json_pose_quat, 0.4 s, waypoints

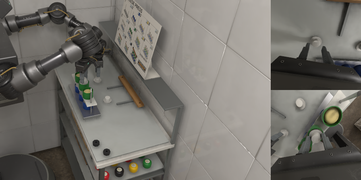R 473 -95 172, 0 0 -100, -70 -72 0, 39. L 624 60 75, 0 0 -100, -24 -97 0, 41. Base. Camera -50 -1458 1219, 43 67 -60, 88 -47 9
{"right": {"position": [0.473, -0.095, 0.172], "rotation": [0.002, -0.926, 0.377, 0.001], "gripper": 0.039}, "left": {"position": [0.624, 0.060, 0.075], "rotation": [0.001, 0.992, -0.123, 0.002], "gripper": 0.041}, "base": [0.000, 0.000, 0.000]}

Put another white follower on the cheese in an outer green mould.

{"right": {"position": [0.474, -0.095, 0.183]}}
